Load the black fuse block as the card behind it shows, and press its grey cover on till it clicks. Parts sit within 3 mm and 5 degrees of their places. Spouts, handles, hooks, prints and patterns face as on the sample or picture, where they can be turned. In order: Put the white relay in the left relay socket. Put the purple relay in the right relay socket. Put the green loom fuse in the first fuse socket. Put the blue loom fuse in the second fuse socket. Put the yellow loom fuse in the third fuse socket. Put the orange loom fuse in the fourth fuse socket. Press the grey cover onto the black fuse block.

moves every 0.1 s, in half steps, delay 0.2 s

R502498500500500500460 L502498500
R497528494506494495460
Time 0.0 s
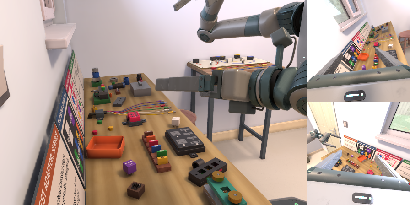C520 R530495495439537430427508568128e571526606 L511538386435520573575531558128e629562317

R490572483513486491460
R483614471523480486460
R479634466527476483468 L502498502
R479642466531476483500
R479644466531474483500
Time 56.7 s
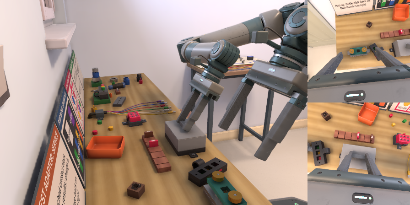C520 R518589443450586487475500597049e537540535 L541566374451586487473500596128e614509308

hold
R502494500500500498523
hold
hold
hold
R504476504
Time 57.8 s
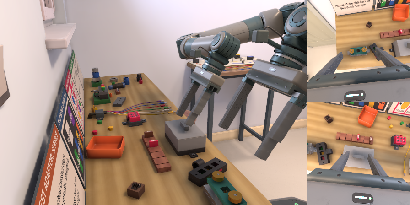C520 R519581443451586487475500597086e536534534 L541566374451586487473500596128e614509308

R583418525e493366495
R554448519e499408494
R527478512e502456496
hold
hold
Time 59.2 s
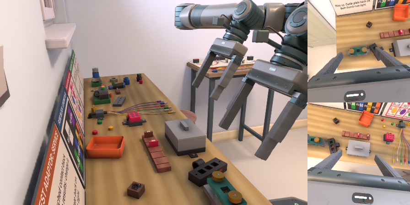C520 R535561447451586487475500597128e533505533 L541566374451586487473500596128e614509308

done
